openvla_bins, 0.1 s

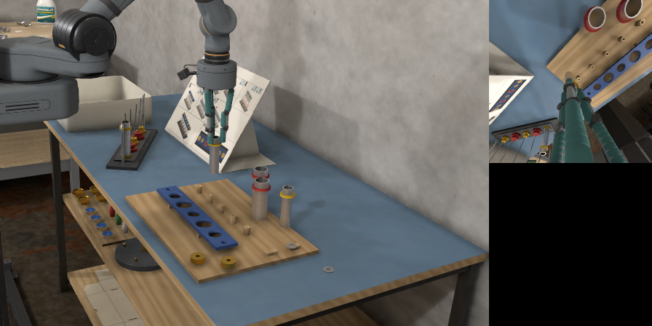R -77 -68 1627, -4 93 37, 46 34 -82, 24. Base. Camera 693, 5 -93 -37

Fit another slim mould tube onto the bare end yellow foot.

119 116 141 128 128 128 29 128 128 128
